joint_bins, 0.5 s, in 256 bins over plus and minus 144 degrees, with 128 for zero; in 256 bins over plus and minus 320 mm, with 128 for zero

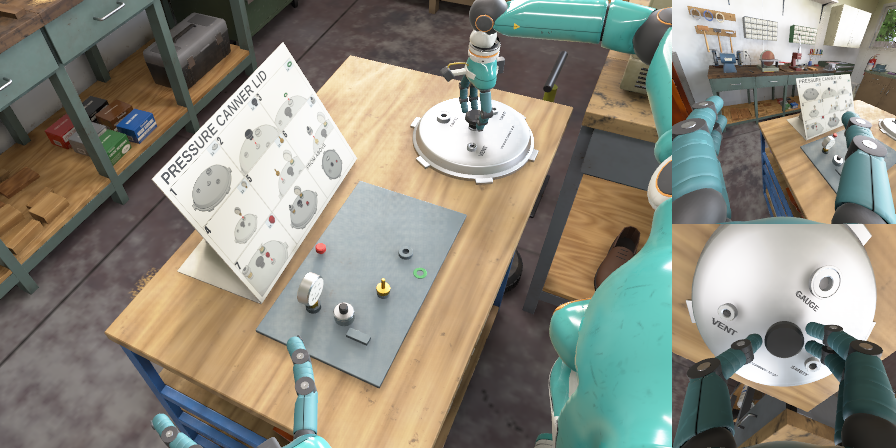R joints 61 96 -46 82 -82 86 -124, 455 -554 922, 0 -1 -100, 62 -78 0, 48, tips 0 -33 146, 12 32 146, -12 32 147. L joints 24 54 40 141 73 -62 105, 451 288 1182, 88 -47 -7, -47 -88 2, 126, tips 0 75 145, 12 -74 147, -12 -74 147. Torso joints 437. Base. Camera 211 446 1709, 35 -56 -75, -88 -47 -7

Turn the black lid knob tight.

128 128 128 128 128 128 128 75 128 130 128 128 126 128 128 126 128 128 128 128 128 128 128 128 255 128 128 128 128 128 128 128 128 128 128 128 128 128
